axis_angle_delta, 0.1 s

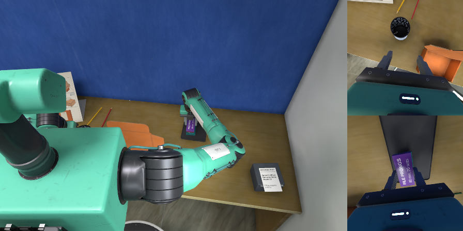R 638 -353 64, 0 -1 -100, -12 -99 1, 44. L 443 193 242, 37 0 -93, 0 -100 0, 70. Base. Camera -195 -303 1094, 65 3 -76, 1 -100 -4

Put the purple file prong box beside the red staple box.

right position: 0.0 0.0 -0.8; gripper: 4.0
left position: 0.0 0.0 0.0
